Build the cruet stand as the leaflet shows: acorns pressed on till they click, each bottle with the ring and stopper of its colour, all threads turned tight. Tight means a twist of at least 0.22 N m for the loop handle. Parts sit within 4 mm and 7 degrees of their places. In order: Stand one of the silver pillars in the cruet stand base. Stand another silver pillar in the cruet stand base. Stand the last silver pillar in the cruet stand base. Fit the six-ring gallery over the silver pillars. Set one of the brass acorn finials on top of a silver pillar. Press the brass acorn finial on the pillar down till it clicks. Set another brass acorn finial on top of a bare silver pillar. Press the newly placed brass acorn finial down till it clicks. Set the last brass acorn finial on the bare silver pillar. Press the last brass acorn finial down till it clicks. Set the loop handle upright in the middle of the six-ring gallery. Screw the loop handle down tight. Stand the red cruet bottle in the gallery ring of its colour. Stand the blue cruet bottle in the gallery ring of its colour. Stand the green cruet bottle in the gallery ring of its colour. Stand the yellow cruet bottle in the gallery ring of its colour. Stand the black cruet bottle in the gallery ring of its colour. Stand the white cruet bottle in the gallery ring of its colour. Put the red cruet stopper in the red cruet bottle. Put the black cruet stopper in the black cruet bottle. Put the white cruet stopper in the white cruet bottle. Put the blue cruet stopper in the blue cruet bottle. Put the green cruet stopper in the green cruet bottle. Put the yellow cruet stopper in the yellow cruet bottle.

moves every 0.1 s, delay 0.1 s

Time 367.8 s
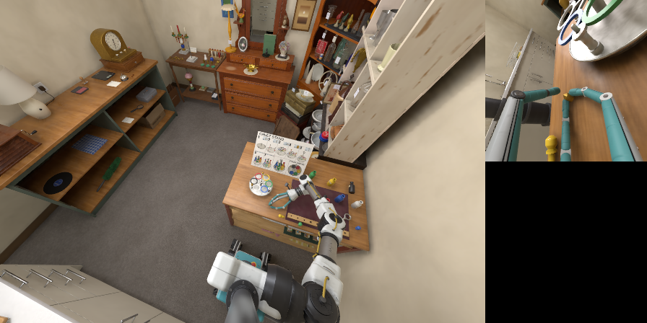C557 R550791351415546472543589515019t500479700i511507700m488506700e602703297

hold
R499499499
hold
R499499499499500500500i494500498m506500498
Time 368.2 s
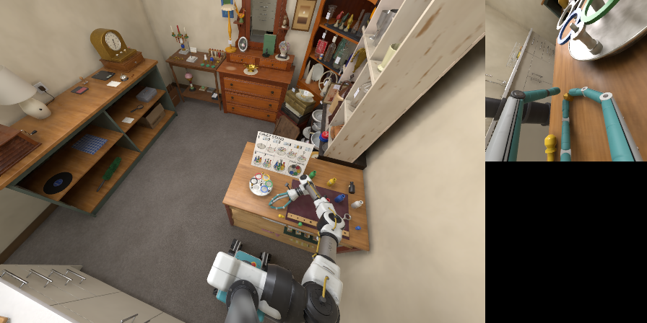C557 R550791351415546472543589515019t500479700i511507700m488506700e601703297

R499499499i500500501m500500501
Rt500499500i501501500m499500500
R499497499t500498500i501501500m499501500
R498495499502500496500t500497500i502502499m499502499
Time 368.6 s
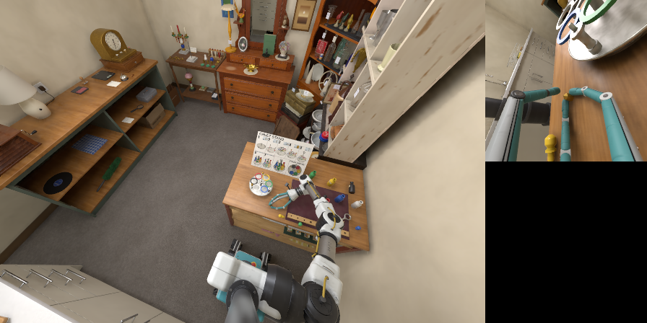C557 R550791350415545472543589514022t500478700i513507700m486506701e601703297

R497492499504500489500t500497500i502502500m498502500
R496490498507500481500i503502500m497502500
R494489497509500473500t500501500i505503500m495503500
R492491496511500466500t500503500e538442492
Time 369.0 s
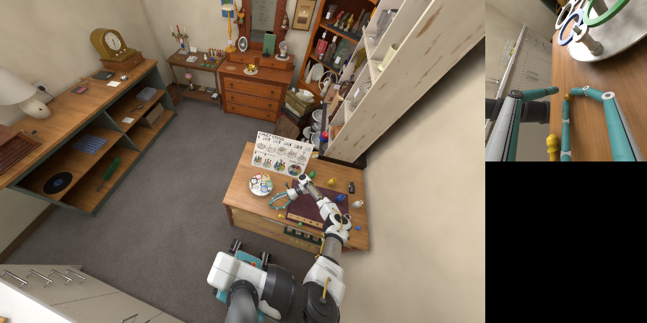C557 R550790350425561475558579519030t500475700i517510700m483509700e612694292

R490492496513500461500
R488494495514500457500m500501500
R487496495514500457500
R486498494514500459500e479451531
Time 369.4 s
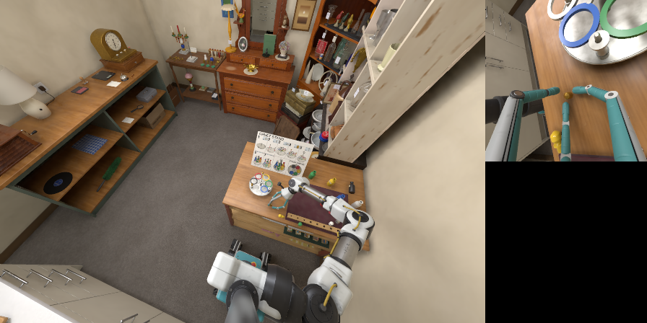C557 R550791351456589484584546528032t500478700i519511700m481511700e617672296

R488500495513500464500e477481525
R490501497511500470500e482503516
R494500499508501481500e489512508
Re495510503
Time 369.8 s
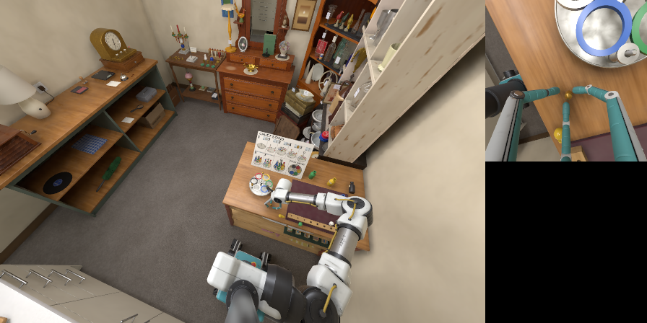C557 R550791350495600497595506532032t500478700i519511700m481511700e611668303

hold
R499499500500500499500
hold
R499499500
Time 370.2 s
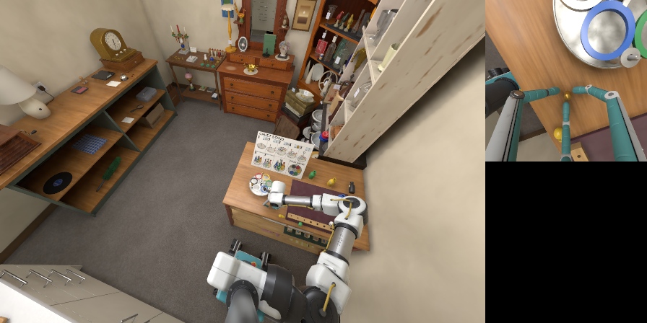C557 R550791350500600500595500531032t500478700i519511700m481511700e611669303

R500499500
R501499501
R502500501
hold
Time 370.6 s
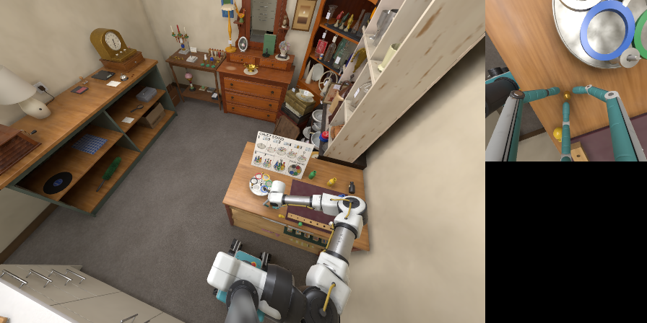C557 R550792350500600500595500531032t500478700i519511700m481511700e611669303

hold
hold
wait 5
Rt500505500i495497500m506497500
hold
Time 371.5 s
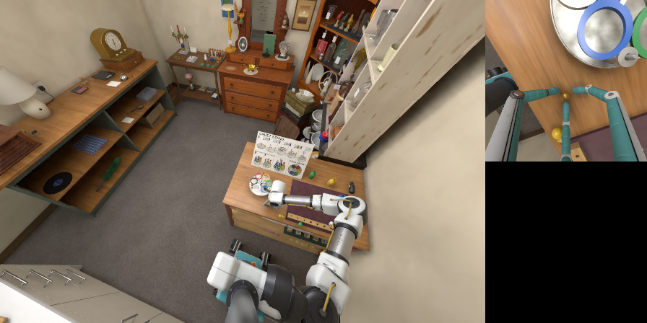C557 R551792351500600500595500531025t500481700i517510700m484510700e611669303

Rt500505500i495497500m506497499
Rt500505500i495497500m506496499
Rt500505500i495497500
Rt500505500i495497500m504497500
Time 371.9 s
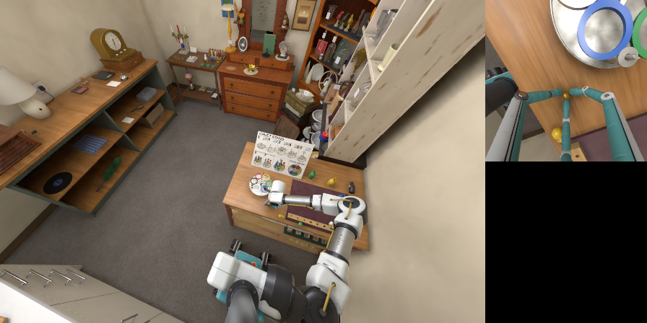C557 R551792351500600500595500531014t500486700i512507700m489506700e611669303

Rt500503499i496498498m503498499
Rt500509496i488493495m511493495
R499500500t500515494i481489491m519489491
Rt500517493i479488490m521488490
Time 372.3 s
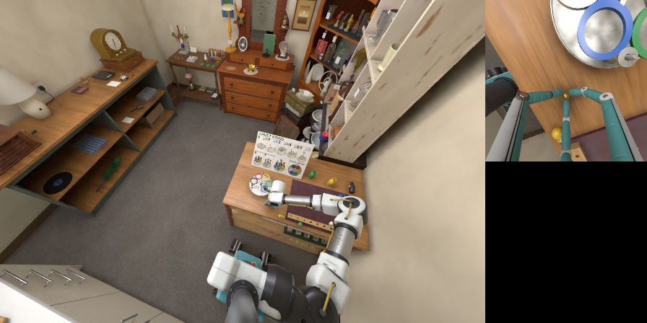C557 R551792351500600500595500531010t500488699i510506699m491506699e611669303

R499492500t500516494m520488491
R500478501500499500500i479487490
R502464504501497500500t500515495
R504455509500495500500
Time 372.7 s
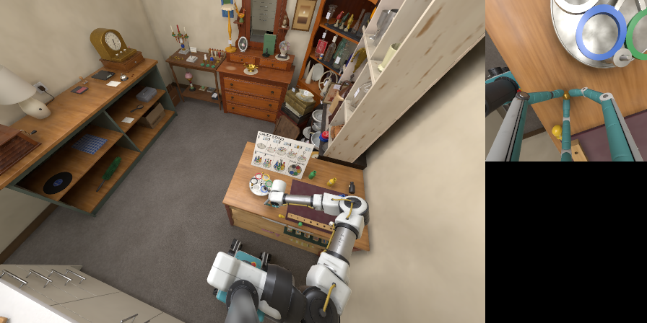C557 R551785351500600500594500533010t500489699i510507699m491506699e612666302

R503452519500493500500e501468501
R499454532500492500500
R493459544500492499500
R488465551500491499500
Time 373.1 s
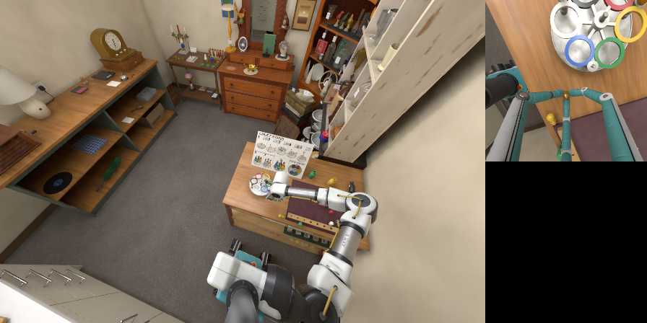C557 R551771360500600500592500540010t500489699i510507699m491506699e610656304

R486475549500492499500
R488486540500494500500
R492498526
R496507513
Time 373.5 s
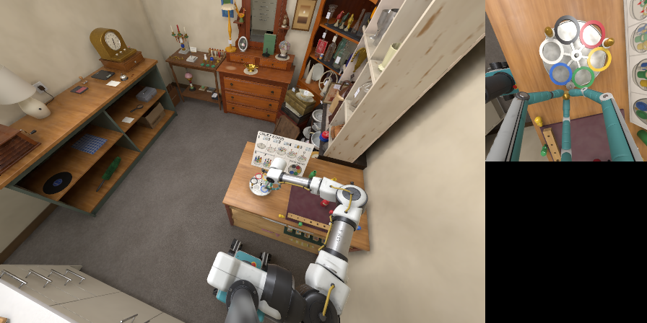C557 R548766375500600500588500547010t500489699i510507699m491506699e602655310

R498509504501499500500
R499507500
R499502500
hold
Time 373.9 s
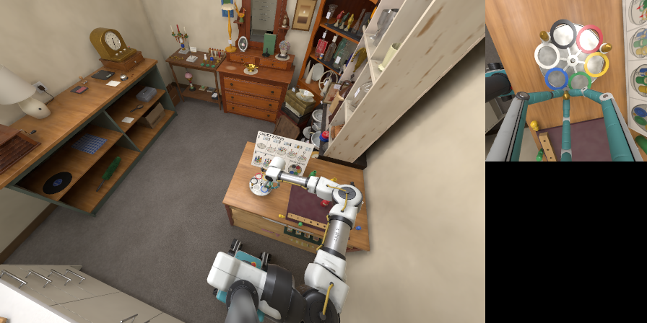C557 R548768376500600500588500548010t500489699i510507699m491506699e601657311

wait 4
R499500499
R500502499
R500505499e498500501
R500506499e498501501
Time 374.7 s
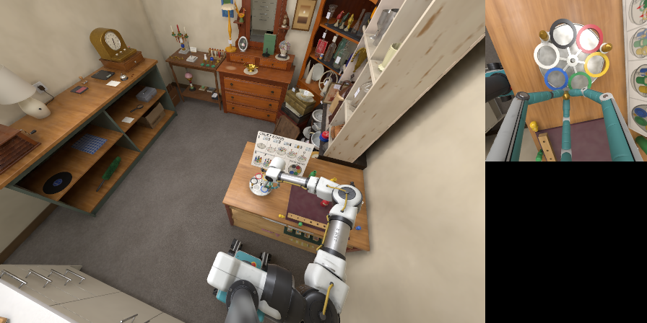C557 R548769376500600500588500548010t500489699i510507699m491506699e601658311

R499506499e496502503
R498506499e498504501
Re500505500
hold
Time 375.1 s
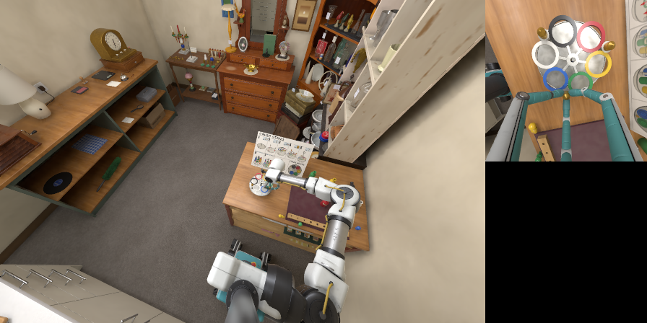C557 R548773376500600500588500548010t500489699i510507699m491506699e600659311

hold
hold
Rt500514495i480486490
hold
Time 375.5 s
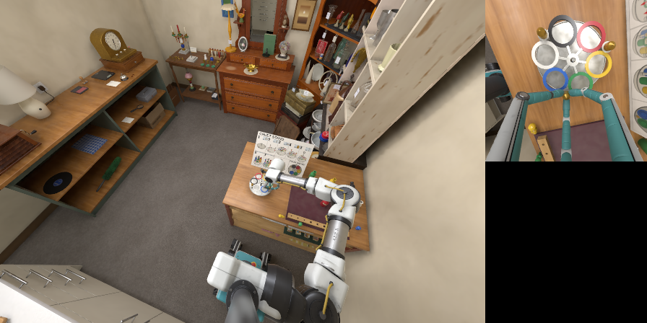C557 R548772376500600500588500548010t500488699i510506699m491506699e600659311

Rt500507498i489493496m510494496
Rt500501500i500501500m499500500
Rt500499500m499501500
Rt500499500i501501500m499501500
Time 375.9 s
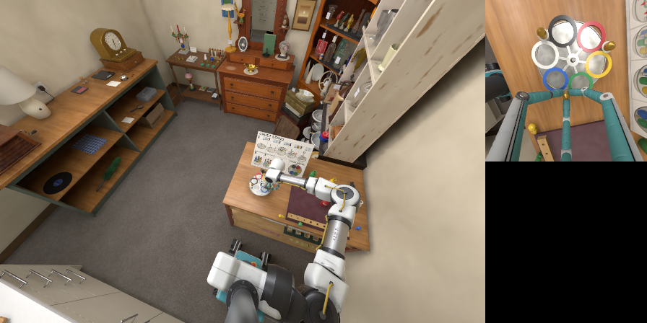C557 R548772376500600500588500548014t500487699i512508700m489507699e600659311

Rt500498500i501501500m499501500
Rt500498500i502501500m498501500
Rt500495500i505502500m495502500
Rm495502500
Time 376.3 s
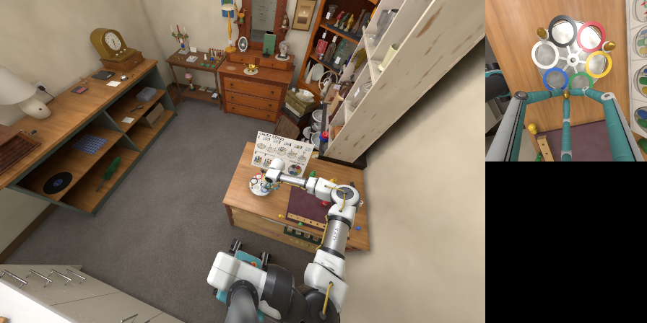C557 R548772376500600500588500548020t500484699i514509700m487508699e600659311

Rt500497500
Rm498501500
R499496499t500499500
R499491499
R498487499
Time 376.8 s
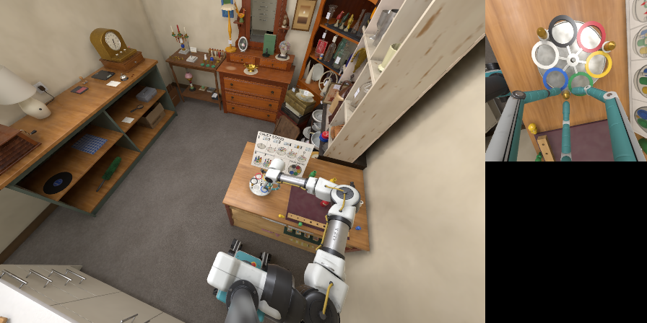C557 R548772376500600500588500548027t500480699i517510700m483510699e601659311

R498486500
R498489500499500500500
R499493500
hold
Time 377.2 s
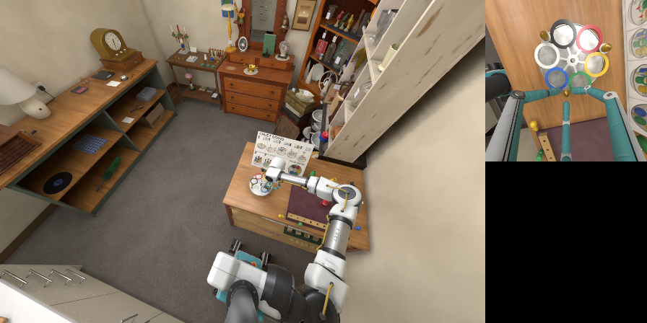C557 R548768376500600500588500548027t500480699i517510700m483510699e601657311

hold
hold
Rt500504500i495497499m504497500
hold
Rt500504500i495497500m504497500
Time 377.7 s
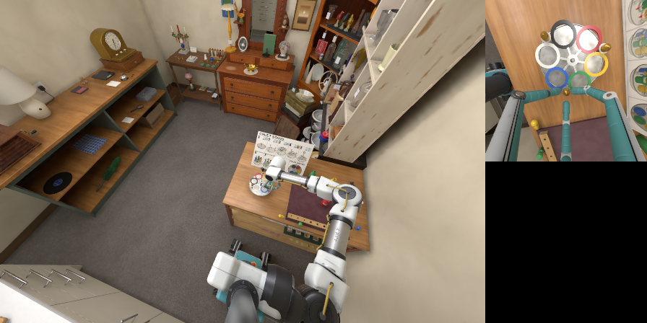C557 R548767376500600500588500548019t500484699i513508699m486508699e601657311

Rt500504500i496498500m504498500
Rt500504500i496498500m504498500
Rt500504500i496497500m504498500
Rt500504500i496498500m504498500
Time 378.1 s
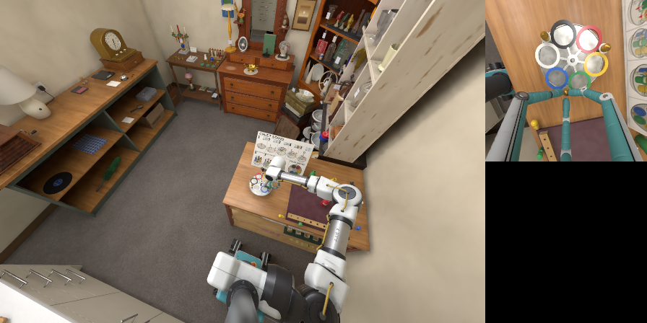C557 R548767376500600500588500548009t500488699i509505699m490505699e601657311

Rt500504500i496498500m504498500
Rt500504500i496498500m504498500
Rt500504500i496498500m504498500
Rt500504500i497498500m504498500
Rt500501500i499499499m501499499
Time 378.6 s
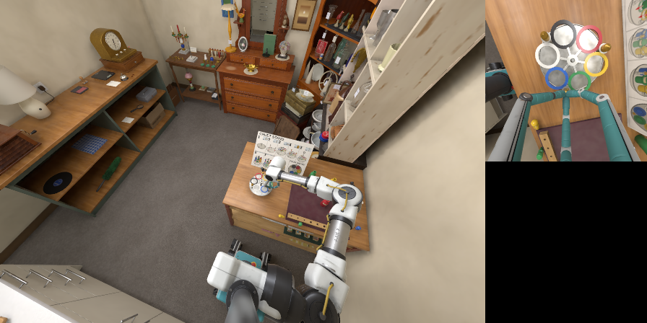C557 R548767376500600500588500548000t500494700i505503700m494503700e601657311

R499501499t500505498i493496497m507496497
R499506499
R499510499
R499513499
R499516498t500506498i490495496m510495496
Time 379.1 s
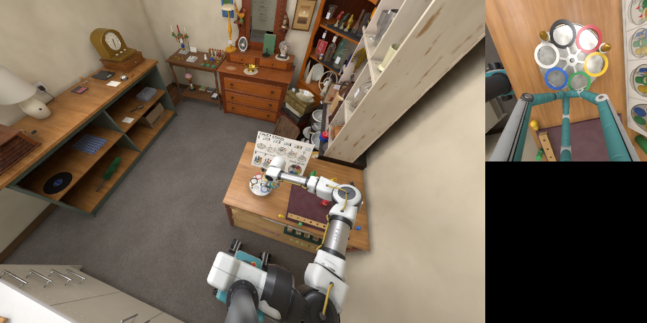C556 R548768377500600500588500548000t500495699i504502699m495502699e601658312

R499519498m510495497
R499520497
R499519497
hold
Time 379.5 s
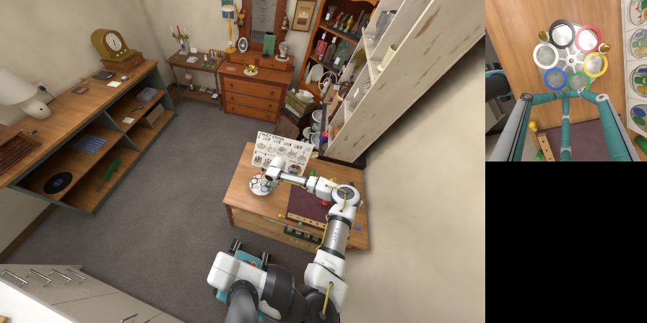C556 R548769378500600501588499548000t500495698i504502698m495502698e601659313

hold
R499511497t500504499i492496498m508496498
R499503497t500496500i501501500m499501500e500497500
R499498497t500487501i511507501m490506501e502494499
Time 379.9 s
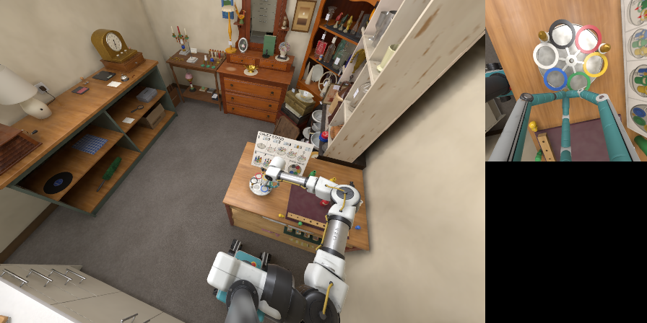C556 R548769378500600501588500548000t500495698i504502699m495502698e601658313

R499493497t500484501i514509501m487509501
R503486495500502500500t500488501i513508501m489507501
R512480493500504500500t500496500i505503500
R531485485500510500500
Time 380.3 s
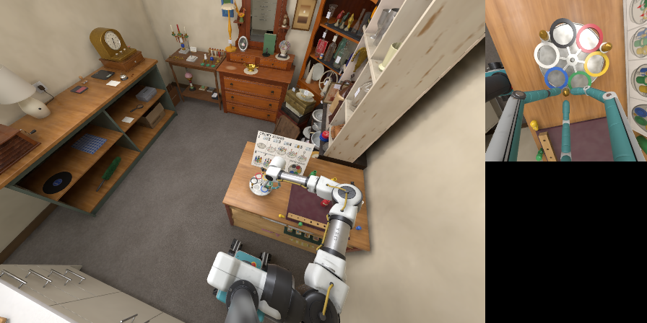C557 R550765375500600500589500546029t500479699i518511699m482510699e603654310

R550492477500516500500
R567498471500522500500e547493461
R573501467499526501500e548496456
R575503467499529501500e546496452
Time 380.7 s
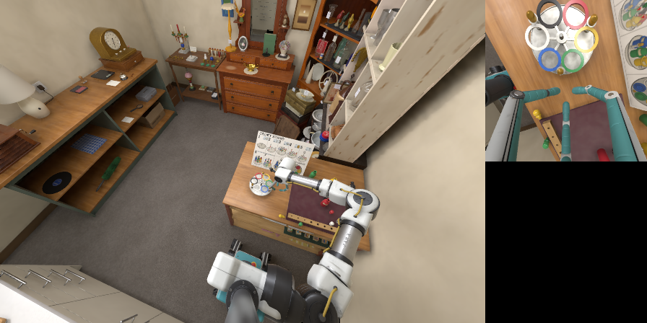C557 R566764368500600500595500530029t500479699i518511699m482510699e617652298

R575505466499530501500e543500450
R575506467499531501500e538501451
R575505467498532501500e534503451
R575504467498533500500e530502451
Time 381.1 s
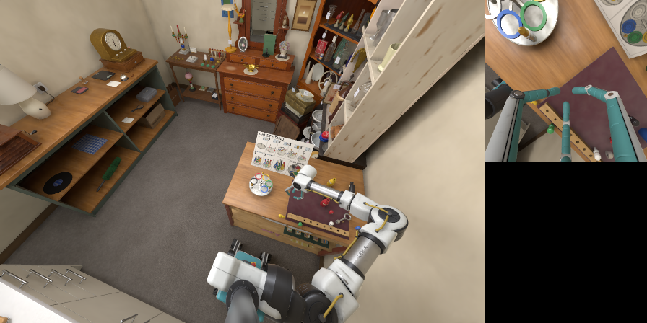C557 R590766358498600499600502495029t500479699i518511699m482510699e630652282

R575506467498534500500e526503453
R575506467498534500500
R575506467498534500500
R575507467498533500500
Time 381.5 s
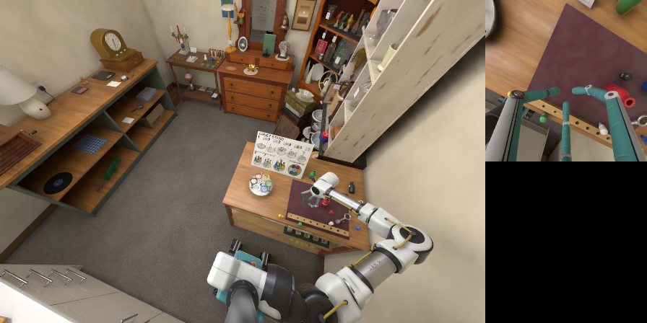C557 R619769346496600498588503453029t500479699i518511699m482510699e638654267

R575508467498532500500e513507465
R575509467498531500500e510507471
R575510468498530500500e507506476
R574513467498529500500e505510482
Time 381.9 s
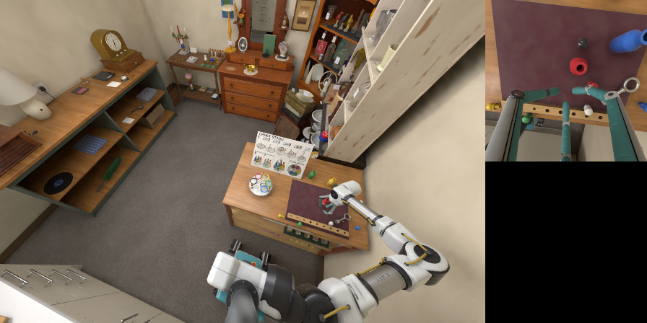C556 R644772335494600498566502424029t500479699i518511699m482510699e641656256

R572514469498527500500
R561518473498523500500
R548521478498517499500
R529521487499511499500
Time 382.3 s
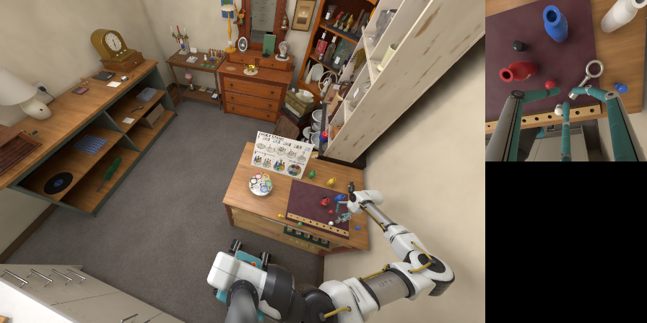C556 R664777327493600497544501410029t500479699i518511699m482510699e642660253

R513518493
R503511498
R499505499
hold
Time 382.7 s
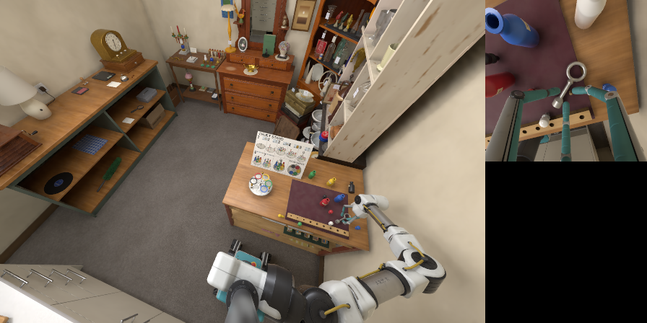C556 R669784325493600497537500407029t500479699i518511699m482510699e641663254

hold
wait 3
R498497499
hold
hold
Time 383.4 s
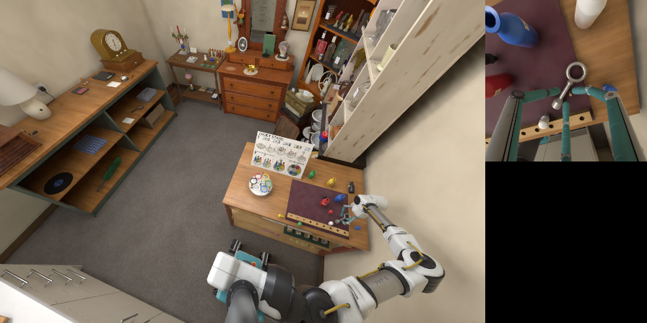C556 R669784325493600497538500407029t500479699i518511699m482510699e641663254

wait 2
R498503499
R498509498
R497513498
R498513498
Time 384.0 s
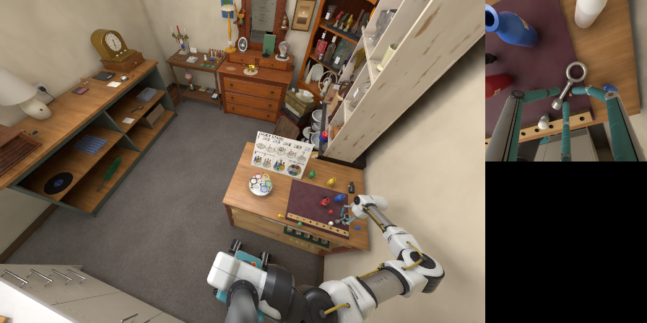C556 R669785325493600497537500407029t500479699i518511699m482510699e641664255

R498511499
R498509499e497505509
Re498504508
R498502499
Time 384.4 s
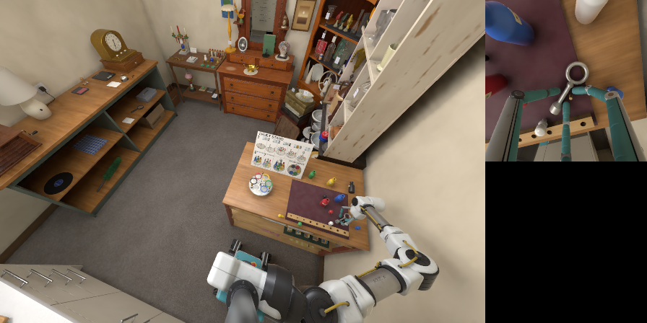C556 R669790324493600497538500407029t500479699i518511699m482510699e640666256

hold
hold
hold
Rt500507501i493496500m506496500
Ri494496502
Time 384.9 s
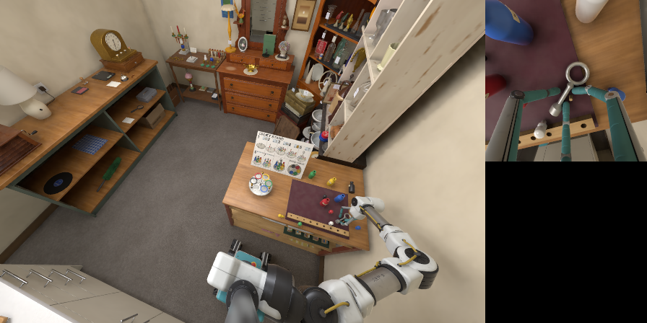C556 R669790324493600497538500407026t500481699i517510699m483510699e641665256

Rt500508501i494496502m505497500
Rt500509499i494496501
Rt500511499i493495500m502499500
Rt500512498i493495499m503498500
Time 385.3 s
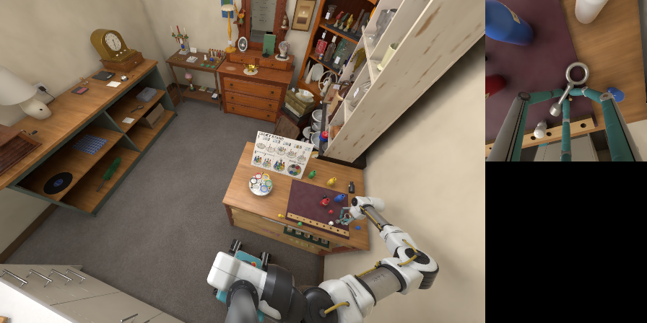C556 R670789325494600497538500407014t500488701i512507701m488508700e641665256

Rt500513497i493494497m504495499
R497501499500500500500t500516494i495495496m504492498
Rt500516494i499495497m504490497
R498500498t500516494i500494497m505487496
